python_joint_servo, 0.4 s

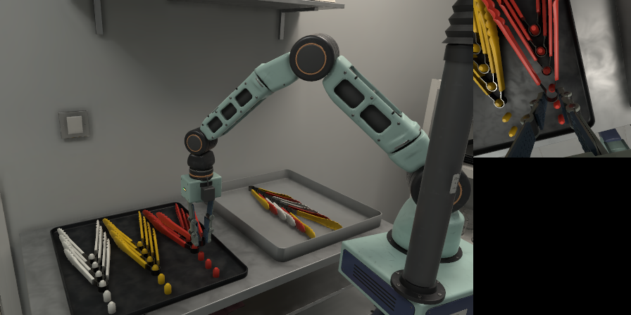R joints -50 43 -6 91 5 46 34, 409 393 80, 1 0 -100, 16 -99 0, 25. Torso joints 425. Base. Camera -475 655 614, 88 -36 -31, -37 -93 3
arm.servo_j([-0.874, 0.753, -0.097, 1.594, 0.087, 0.795, 0.587])
arm.gripper.move(0.025)
torso.move(0.425)
base.move(0.000, 0.000, 0.000)

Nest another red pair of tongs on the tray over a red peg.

arm.servo_j([-0.873, 0.803, -0.092, 1.610, 0.090, 0.725, 0.586])
arm.gripper.move(0.000)
